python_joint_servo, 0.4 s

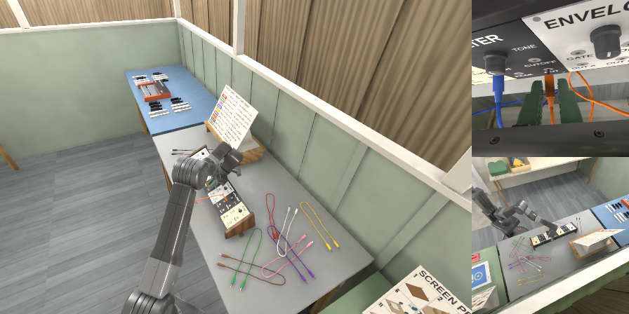R joints -7 60 46 31 88 -128, 672 137 92, -27 49 -83, -78 -62 -10, 16. Torso joints 461. Base. Camera -45 -315 1012, 70 30 -65, 41 -91 2
arm.servo_j([-0.125, 1.046, 0.808, 0.543, 1.539, -2.234])
arm.gripper.move(0.016)
torso.move(0.461)
base.move(0.000, 0.000, 0.000)

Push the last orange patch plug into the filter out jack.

arm.servo_j([-0.126, 1.045, 0.808, 0.542, 1.540, -2.232])
arm.gripper.move(0.000)
